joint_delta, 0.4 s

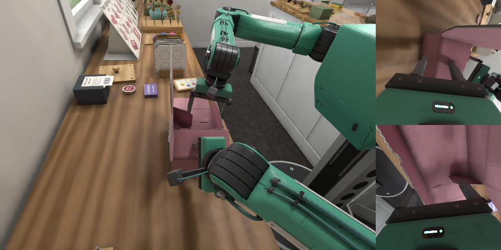R joints 94 31 -90 106 86 -90 -2, 571 -91 869, 14 -3 -99, 96 -23 14, 104. L joints 81 47 -78 96 111 -58 41, 644 123 897, 13 -70 -70, -7 -71 70, 58. Torso joints 487. Base. Camera 740 443 1310, -15 -73 -67, -99 16 5

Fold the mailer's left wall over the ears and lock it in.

R492500499493509502492499 L508472477507449510543497 B500500500
